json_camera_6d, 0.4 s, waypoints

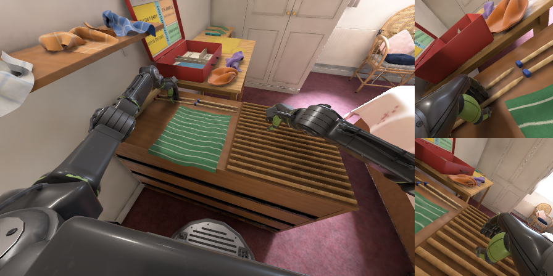R 253 -60 566, -12 40 91, 20 -89 42, 30, tips 15 24 124, 21 69 125, 4 69 125, -13 70 122, -27 72 109. L -188 -219 794, 6 64 77, -29 75 -60, 23, tips 15 -28 124, 21 -66 125, 4 -65 125, -12 -67 121, -28 -69 109. Base. Head 12 50. Camera 1175, 0 -64 -77
{"right": {"position": [0.253, -0.060, 0.566], "rotation": [-0.973, -0.229, -0.026, 0.198, -0.887, 0.417], "gripper": 0.030, "thumb": [0.015, 0.024, 0.124], "index": [0.021, 0.069, 0.125], "middle": [0.004, 0.069, 0.125], "ring": [-0.013, 0.070, 0.122], "little": [-0.027, 0.072, 0.109]}, "left": {"position": [-0.188, -0.219, 0.794], "rotation": [0.955, 0.184, -0.231, -0.289, 0.746, -0.600], "gripper": 0.023, "thumb": [0.015, -0.028, 0.124], "index": [0.021, -0.066, 0.125], "middle": [0.004, -0.065, 0.125], "ring": [-0.012, -0.067, 0.121], "little": [-0.028, -0.069, 0.109]}, "base": [0.000, 0.000, 0.000], "head": [0.208, 0.872]}

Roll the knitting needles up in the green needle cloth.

{"right": {"position": [0.253, -0.060, 0.567], "rotation": [-0.973, -0.229, -0.026, 0.197, -0.887, 0.418], "gripper": 0.030, "thumb": [0.015, 0.024, 0.124], "index": [0.021, 0.070, 0.125], "middle": [0.004, 0.069, 0.125], "ring": [-0.013, 0.070, 0.122], "little": [-0.028, 0.071, 0.109]}, "left": {"position": [-0.188, -0.216, 0.797], "rotation": [0.955, 0.183, -0.232, -0.289, 0.740, -0.607], "gripper": 0.013, "thumb": [0.015, -0.033, 0.124], "index": [0.021, -0.060, 0.125], "middle": [0.004, -0.060, 0.126], "ring": [-0.012, -0.062, 0.121], "little": [-0.028, -0.063, 0.109]}, "base": [0.000, 0.000, 0.000], "head": [0.206, 0.872]}
